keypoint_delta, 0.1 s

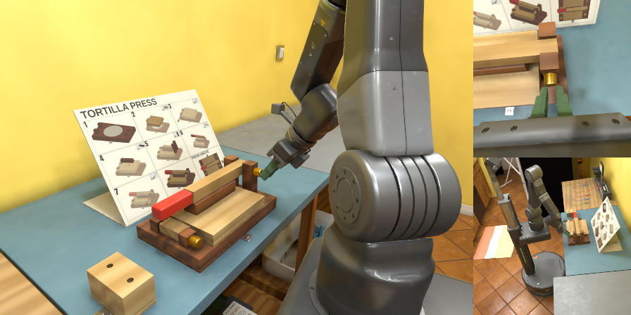R 84 317 693, -47 82 33, 58 0 82, 13. Base. Camera 429, 1 37 93, 100 -2 0

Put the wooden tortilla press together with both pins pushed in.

R500500500
